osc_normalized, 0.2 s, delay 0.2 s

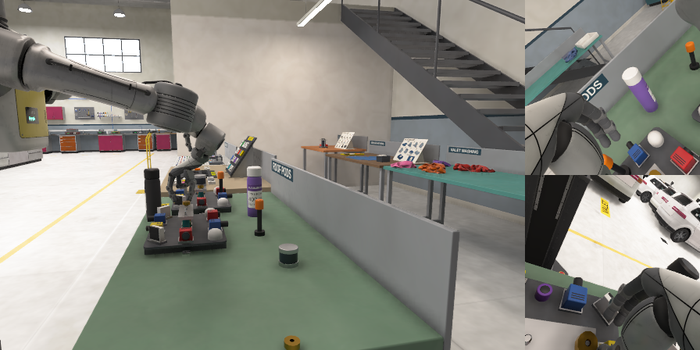R 498 142 105, 0 0 -100, -87 50 0, 32, tips 15 28 134, 25 76 135, 7 76 135, -11 43 71. L 586 392 258, 0 0 -100, -94 35 0, 45, tips 14 -20 134, 26 -81 136, 7 -82 136, -11 -43 71. Base. Camera 422 -1015 349, 30 94 -15, 95 -30 -1

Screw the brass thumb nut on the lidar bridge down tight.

[-0.054, -0.093, -0.001, 0.000, 0.000, 0.000, 0.34, 0.004, 0.021, -0.002, 0.000, 0.000, 0.000, 0.000, 0.000, 0.000, 0.000, 0.000, 0.000, -0.001, -0.003, 0.002, 0.000, 0.000, 0.000, 0.14, 0.000, 0.000, 0.000, 0.000, 0.000, 0.000, 0.000, 0.000, 0.000, 0.000, 0.000, 0.000, 0.000, 0.000, 0.000]
